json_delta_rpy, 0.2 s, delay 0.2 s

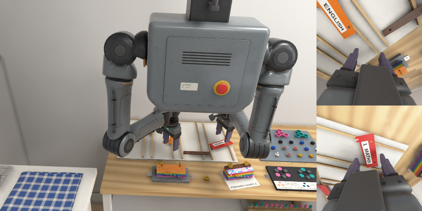R 369 -235 831, 2 1 -100, -89 -45 -3, 62. L 289 42 825, 0 -5 -100, -78 -62 3, 62. Base. Camera -809 143 1692, 86 -2 -51, 0 -100 5

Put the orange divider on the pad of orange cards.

{"left": {"position": {"x": 46.9, "y": 0.1, "z": 0.7}, "rotation": {"roll": -0.7, "pitch": 1.0, "yaw": 11.8}}}
